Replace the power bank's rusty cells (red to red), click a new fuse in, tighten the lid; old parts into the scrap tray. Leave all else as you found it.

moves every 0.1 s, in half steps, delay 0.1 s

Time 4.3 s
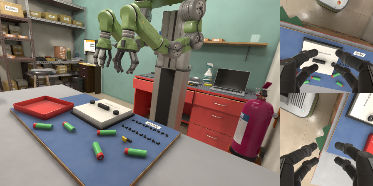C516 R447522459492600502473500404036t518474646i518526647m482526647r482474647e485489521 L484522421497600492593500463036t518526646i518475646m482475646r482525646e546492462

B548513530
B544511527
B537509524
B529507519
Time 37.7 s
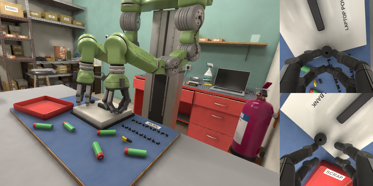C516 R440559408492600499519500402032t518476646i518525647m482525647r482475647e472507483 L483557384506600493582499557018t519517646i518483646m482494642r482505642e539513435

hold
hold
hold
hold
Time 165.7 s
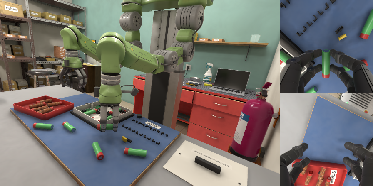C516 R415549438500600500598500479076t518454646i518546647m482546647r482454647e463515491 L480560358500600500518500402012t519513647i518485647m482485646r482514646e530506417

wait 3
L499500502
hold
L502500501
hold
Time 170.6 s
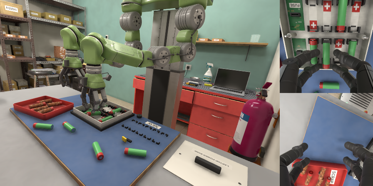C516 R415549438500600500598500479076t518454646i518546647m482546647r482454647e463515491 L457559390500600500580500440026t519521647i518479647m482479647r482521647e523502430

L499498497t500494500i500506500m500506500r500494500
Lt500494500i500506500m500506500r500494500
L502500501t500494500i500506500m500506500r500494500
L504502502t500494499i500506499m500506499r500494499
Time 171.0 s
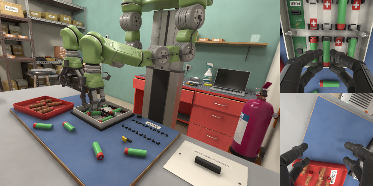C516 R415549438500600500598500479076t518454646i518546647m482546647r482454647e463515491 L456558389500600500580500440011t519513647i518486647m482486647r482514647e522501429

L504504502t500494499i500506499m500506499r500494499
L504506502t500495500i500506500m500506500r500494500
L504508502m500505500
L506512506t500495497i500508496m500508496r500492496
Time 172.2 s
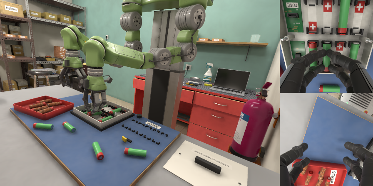C516 R415549438500600499598500479076t518454646i518546647m482546647r482454647e463515491 L457562391498600498580500440000t519506646i518493646m482490646r482512646e525504431

L504534500t500495498i500507497m500510497r500488497
hold
hold
L504518500t500498499i500504499m500505499r500494499
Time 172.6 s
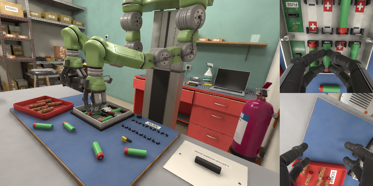C516 R415549439500600499598500479076t518454646i518546647m482546647r482454647e463515491 L457562391498600498580500440000t519506646i518493646m482490646r482512646e524504431

L504502500t500501500i500501500m500501500r500499500
L504498500i500499500m500499500r500501500
L504494500t500502500i500498500m500498500r500502500
L504486502t500502500i500497500m500498500r500503500
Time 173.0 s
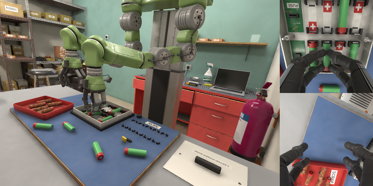C516 R414549438500600500598500479076t518454646i518546647m482546647r482454647e463515491 L457561391500600499580500440000t519507646i518492646m482489646r482512646e524503431

L503480504t500503500i500496500m500497500r500504500
L503482504t500510500i500491500m500491500r500509500
L504490502t500513500i500488500m500489500r500511500
Lm500492500r500508500
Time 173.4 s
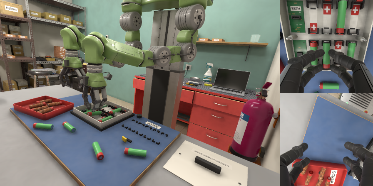C516 R415549438500600500598500479076t518454646i518546647m482546647r482454647e463515491 L458558391500600500580500440011t519514646i518486646m482484646r482518646e524502431

L500498500500498500500t500506500i500493500r500503500
hold
L502498501
hold
hold
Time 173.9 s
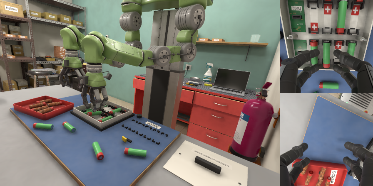C516 R415549438500600500598500479076t518454646i518546647m482546647r482454647e463515491 L457558391500600500580500440029t519522646i518478646m482478646r482523646e524501431

L498500495t500495500i500504500m500504500r500496500
L494502490
Lt500495500i500504500
L499500497t500495500i500504500m500504500r500496500
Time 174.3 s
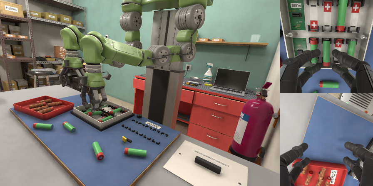C516 R415549438500600500598500479076t518454646i518546647m482546647r482454647e463515491 L457558390500600500580500440023t519519646i518480646m482480646r482521646e523501430

Lt500495500i500504500m500504500
L502500501t500495500i500504500r500496500
L504504502t500495500i500504500m500504500r500496500
Lt500495500i500504500m500504500
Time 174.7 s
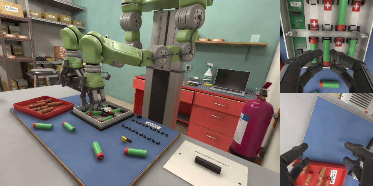C516 R415549438500600500598500479076t518454646i518546647m482546647r482454647e463515491 L456558390500600500580500440013t519513646i518484646m482484646r482517646e523501430

L504506502t500495500i500504500m500504500r500496500
L504508502t500495500i500504500m500504500r500496500
L504510505t500496500i500504500m500504500
L507512508i500504500m500504500r500496500
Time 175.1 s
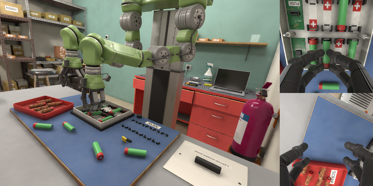C516 R415549438500600500598500479076t518454646i518546647m482546647r482454647e463515491 L457560390500600500580500440001t519506647i518489646m482489646r482512646e523501430

L509512509i500504500m500504500r500496500
L509514509i500505500m500499500r500501500
L509520509i500501500m500501500r500499500
L506518506t500493497i500509496m500508497r500492497
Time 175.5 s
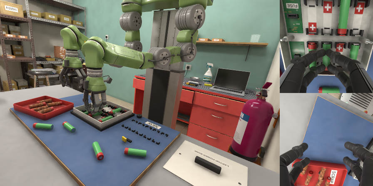C516 R415549438500600500598500479076t518454646i518546647m482546647r482454647e463515491 L458563392500600500580500440000t519506647i518492647m482491646r482511646e524503431

L504522505
L504526502
L502528501m500509496
hold
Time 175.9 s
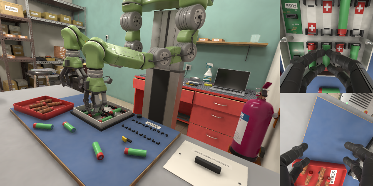C516 R415549438500600499598500479076t518454646i518546647m482546647r482454647e463515491 L458563392499600499580500440000t519506647i518491647m482490647r482510646e524503431

L502526501
hold
L502526501
hold
L502524501r500493497
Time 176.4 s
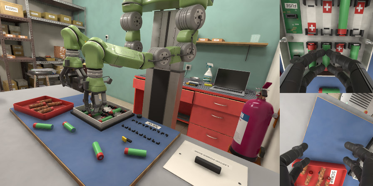C516 R415549439500600499598500479076t518454646i518546647m482546647r482454647e463515491 L458563392500600500580500440000t519506646i518491647m482490647r482510646e524503431

L502512501t500499499i500504498m500503498r500498499
L502498501t500510500i500493499m500493499r500507500
L502484501t500518500i500486500m500487500r500514500
L504470497499498502500t500519501i500485501m500485501r500515501
L512462477499486502500t500511500m500490501r500510501
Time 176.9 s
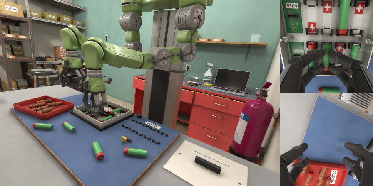C516 R414549438500600500598500479076t518454646i518546647m482546647r482454647e463515491 L457562391500600500580500440011t519514646i518486646m482486646r482514646e524503431

L520462450500468500500t500503500r500504500
L529476420500452500500i500498500
L536492399500440500500
L540500392500436500500
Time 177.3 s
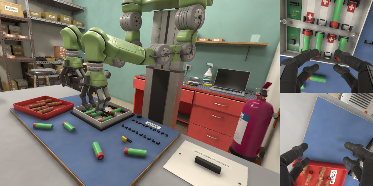C516 R415549439500600499598500479076t518454646i518546647m482546647r482454647e463515491 L461555381500600500591500459032t519524647i518476647m482476647r482524647e524498426

L540500392500436500500
L538498396497436501500
L538498396497436501500e496482436
Re500490500 L538498400497438501500e498496462
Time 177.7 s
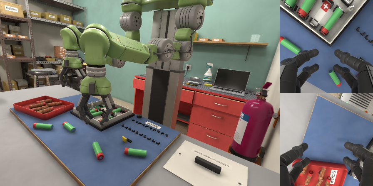C516 R415549438500600500598500479076t518454646i518546647m482546647r482454647e463515491 L469556358500600501600500506032t519524647i518476647m482476647r482524646e523493413

L537502406498442499500e494474435
L526512430500458500500
L515520456497474501500
L508516481497488501500
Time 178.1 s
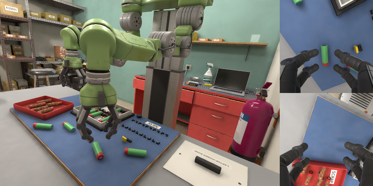C516 R415549438500600500598500479076t518454646i518546647m482546647r482454647e464513492 L476557338500600501589499545032t519524647i518476647m482476647r482524646e522488400

hold
hold
hold
L501500503
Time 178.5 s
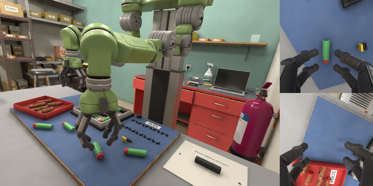C516 R415549438500600500598500479076t518454646i518546647m482546647r482454647e464513492 L477559336500600500587500549032t519524647i518476647m482476647r482524646e522489398

hold
L500500504
hold
hold
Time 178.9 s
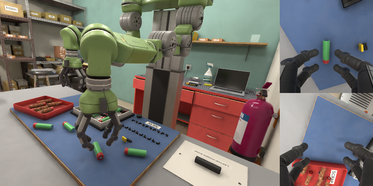C516 R415549438500600500598500479076t518454646i518546647m482546647r482454647e464513492 L477559336500600500587500549032t519524647i518476647m482476647r482524646e522489399

hold
L499504506
L495512509
L496520507e494514499
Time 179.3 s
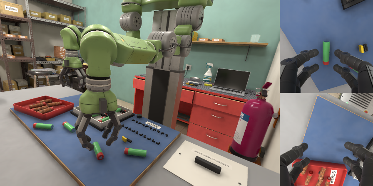C516 R415549438500600500598500479076t518454646i518546647m482546647r482454647e464513492 L476560337500600500587500549032t519524647i518476647m482476647r482524646e522489399

L501524503
L502526501
L502524501
L503518504
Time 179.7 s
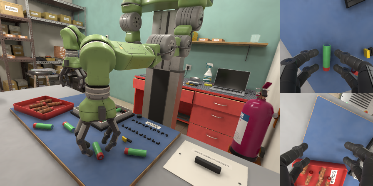C516 R415549438500600500598500479076t518454646i518546647m482546647r482454647e464513492 L476566337500600500587500549032t519524647i518476647m482476647r482524646e522492399

L501508503
L502504501
L502500501
hold
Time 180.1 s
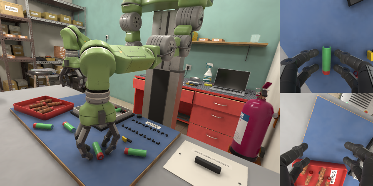C516 R415549438500600500598500479076t518454646i518546647m482546647r482454647e464513492 L476568337500600500587500549032t519524647i518476647m482476647r482524646e522493399

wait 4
L504498502
hold
hold
hold
Lt500494500i500506500m500506500r500495500
Lt500489500i500512500m500511500r500489500
Lt500488500i500513500m500512500r500489500
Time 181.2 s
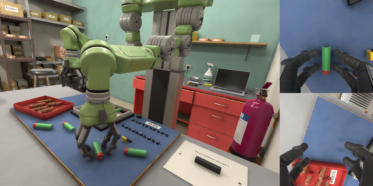C516 R415549438500600500598500479076t518454646i518546647m482546647r482454647e464513492 L476568337500600500587500549027t519521647i518478647m482478647r482522646e522493399

Lt500498499i500503499m500503499r500498499
Lt500495497i500509496m500508496r500493497
Lt500490495i500516492m500515493r500486493
L502496501t500486494i500519491m500518492r500481492
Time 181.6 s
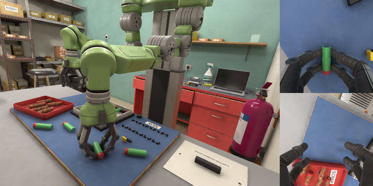C516 R415549438500600500598500479076t518454646i518546647m482546647r482454647e464514492 L476568337500600500587500549014t519515646i518485646m482485646r482516646e522493399

Li500518492
hold
Lr500483493
hold
L501494503
L501488503
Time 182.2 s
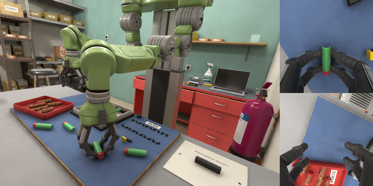C516 R415549438500600500598500479076t518454646i518546647m482546647r482454647e464513492 L476567337500600500587500549013t519514646i518485646m482486645r482515645e522493399

L503482504
L504472502
L502464501
L502468501
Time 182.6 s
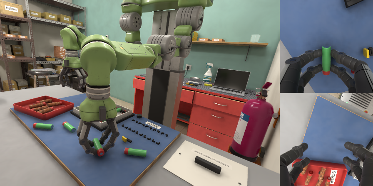C516 R415549438500600500598500479076t518454646i518546647m482546647r482454647e464513492 L476564337500600500587500549013t519514646i518485646m482486645r482515645e522492399

L501484503
hold
hold
hold
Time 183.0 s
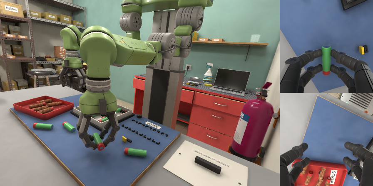C516 R415549438500600500598500479076t518454646i518546647m482546647r482454647e464513492 L476560337500600500587500549013t519514646i518485646m482486645r482515645e522490399

L499480518498506499500
L497464539498516499500
L492470570496528498500
L486486597495540497500
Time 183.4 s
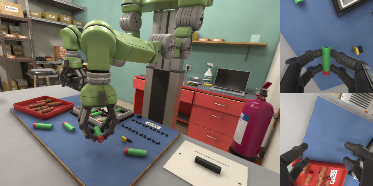C516 R415549438500600500598500479076t518454646i518546647m482546647r482454647e464513492 L475556342500600498591501542013t519514646i518485646m482486645r482515645e523491403

L484494610493546496500
L483498611495548497500
L483500611495548497500
L485500612494548499500e526532571
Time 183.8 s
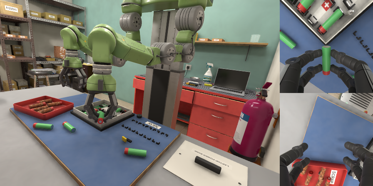C516 R415549438500600500598500479076t518454646i518546647m482546647r482454647e464513492 L472554365500600493600500510013t519514646i518485646m482486645r482515645e527498420

L485500612496550500500e528530565
L485500612496550500500e529524561
L485498612495548502500e530520555
L483500611495548502500e530518550
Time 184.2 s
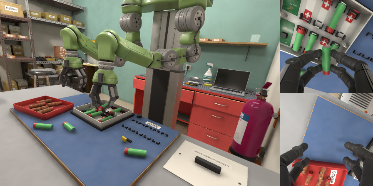C516 R415549438500600500598500479076t518454646i518546647m482546647r482454647e464514492 L468554388497599488597500474013t519514646i518485646m482486645r482515645e534504435

Re498498499 L485500608495546502500e529518543
L486504597496542503500
L492516570499532502500
L495524543499520502500
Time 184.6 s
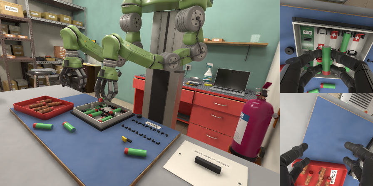C516 R415549438500600500598500479076t518454646i518546647m482546647r482454647e464513492 L464555410491599485583500445013t519514646i518485646m482486645r482515645e540508444

L499518520
L501506507
hold
hold
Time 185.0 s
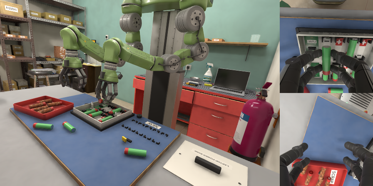C516 R415549438500600500598500479076t518454646i518546647m482546647r482454647e464513492 L463558413490598486580500440013t519514646i518485646m482486645r482515645e542510446

L504512502
L504524502499502502500
L504526502
L502518501497500501500
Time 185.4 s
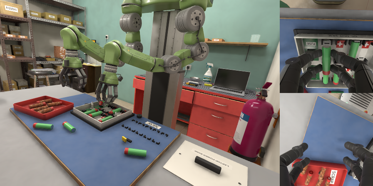C516 R415549438500600500598500479076t518454646i518546647m482546647r482454647e464513492 L464561414489598486580500440013t519514646i518485646m482486645r482515645e543511447

L502512501
L504506502
hold
hold
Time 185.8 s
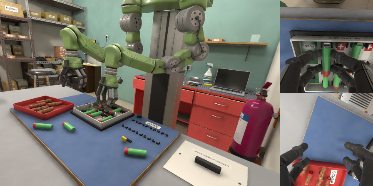C516 R415549438500600500598500479076t518454646i518546647m482546647r482454647e464513492 L464564414489598485580500440013t519514646i518485646m482486645r482515645e544512447

hold
L503498504t500494498i500509497m500509497r500491497
L504498505t500501500i500501500m500501500r500499500
L504492505504500497500i500499500m500499500r500501500
L502484501509500496500t500501500i500498500m500498500r500501500
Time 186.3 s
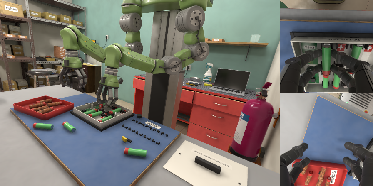C516 R415549438500600500598500479076t518454646i518546647m482546647r482454647e464513492 L464564414489598485580500440015t519515646i518485646m482485646r482516646e544513447

L497476494518500487500t500501500i500498500r500502500
L494474490525500479500t500503500i500498500m500498500r500502500
L495480493519500485500i500498500m500497500r500503500
Lt500503500i500497500m500496500
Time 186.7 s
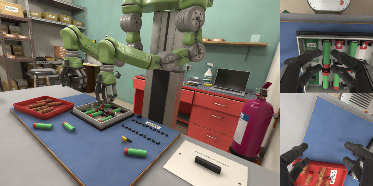C516 R415549438500600500598500479076t518454646i518546647m482546647r482454647e464513492 L463559413499600499580500440020t519518646i518482646m482483646r482518646e536507443

Lt500503500i500497500r500502500
Lr500502500
hold
Lm500499501r500501501
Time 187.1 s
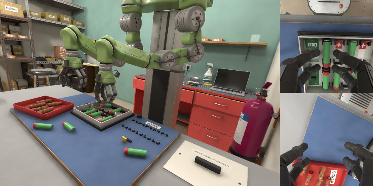C516 R415549438500600500598500479076t518454646i518546647m482546647r482454647e464513492 L464559414500600500580500440026t519521646i518479646m482480646r482520646e535506442

L501498498t500496501i500504501m500503501r500497501
L499496497i500504500
L497494496t500496500i500505500m500505500r500495500
Lt500494500i500506500m500506500r500494500
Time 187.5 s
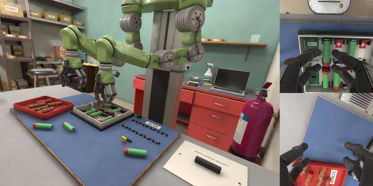C516 R415549438500600500598500479076t518454646i518546647m482546647r482454647e464513492 L463559413500600500580500440021t519518647i518481647m482481647r482519647e534505442

L501498498t500494500m500506500r500494500
Li500505500m500506500r500495500
L502502501t500495500i500506500m500506500r500494500
L502504501t500494500i500506500m500506500r500494500
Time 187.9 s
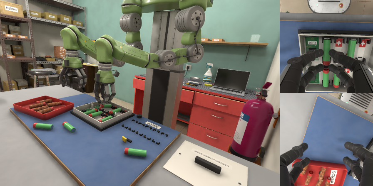C516 R415549438500600500598500479076t518454646i518546647m482546647r482454647e464513492 L463558413500600500580500440009t519512647i518487647m482487647r482513647e534505441

L504504502i500505500m500506500r500494500
L504506502t500495500i500506500m500505500r500494500
L504508505t500489495i500517492m500517492r500483492
L506514506i500515492m500516492r500484492
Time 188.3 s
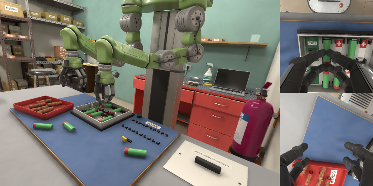C516 R415549438500600500598500479076t518454646i518546647m482546647r482454647e464513492 L463559413500600500580500440000t519506647i518493647m482493648r482508648e534506442

L507518508t500495498i500507497m500508497r500493497
L507514508t500497499i500505498m500506498r500495498
L510518510m500505498
L510520510t500497498
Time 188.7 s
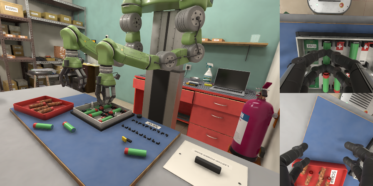C516 R415549438500600500598500479076t518454646i518546647m482546647r482454647e464513492 L464562414499600500580500440000t519506647i518493647m482494647r482506647e535507442

L508520507
L504524505t500494497i500510496m500509496r500490496
L504526502i500509496
L504526500
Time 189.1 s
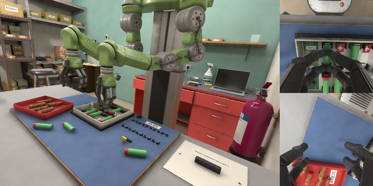C516 R415549438500600500598500479076t518454646i518546647m482546647r482454647e464513492 L464563414498600499580501440000t519506646i518494647m482495646r482507646e536508443

L503526499
Lt500493497i500510496m500510496
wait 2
L504514500t500495498i500507497m500507497r500492497
L504504500t500504500i500497499m500497500r500502500
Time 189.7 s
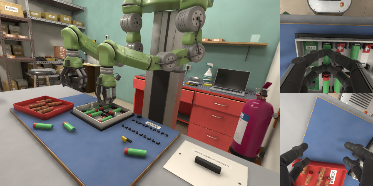C516 R415549439500600499598500479076t518454646i518546647m482546647r482454647e463513491 L464563414499600499580501440000t519506646i518494647m482495646r482507646e536508443

L503502499t500515500i500486500m500486500r500513500
Lt500518500i500483500m500482501r500517501
L504498502m500483501
Lm500491500
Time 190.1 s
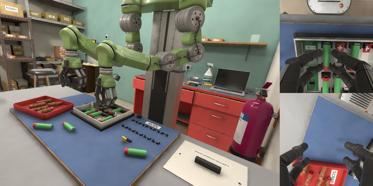C516 R414549438500600500598500479076t518454646i518546647m482546647r482454647e463513491 L464563414500600500580500440023t519520647i518481646m482482647r482519646e536507443

hold
R505500496500498500500t500503500i500497500m500497500r500503500 L501496503
R512502470500488500500t500508500i500492500m500492500r500508500 L500484500
R522504442500474500500t500512500i500488500m500488500r500512500e494488469 L501470498
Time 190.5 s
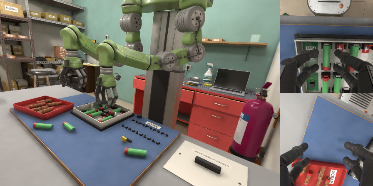C516 R415549438500600500598500480076t518454646i518546647m482546647r482454647e464513491 L464563414500600500580500440032t519524646i518476647m482476646r482524647e536507443

R530506419501464503500t500512500i500488500m500488500r500512500e497476460 L509460487500494500500e498486495
R537506406499460502500t500512500i500488500m500488500r500512500e497474451 L518458471500488500500e500498496
R540508401497458501500t500511500i500488500m500488500r500512500 L531472446500478500500
R540506401497456501500t500503499i500494499m500494499r500506499e496498466 L540488426500470500500e509486480
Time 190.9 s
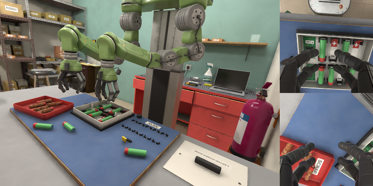C516 R421551419500600500600500507045t518470647i518531647m482531647r482469647e462509483 L466555410500600500584500445032t519524646i518476647m482476646r482524647e536505442

R539506403496456503500t500501500i500499500m500499500r500501500 L547498414500464500500
R537506402497456501500t500501500i500499500m500499500r500501500 L547498412500462500500
R538506400497456501500t500507499i500492498m500492498r500508498 L548498410498464499500
R538506400497458501500t500501500i500498500m500498500r500502500 L547498409498464499500
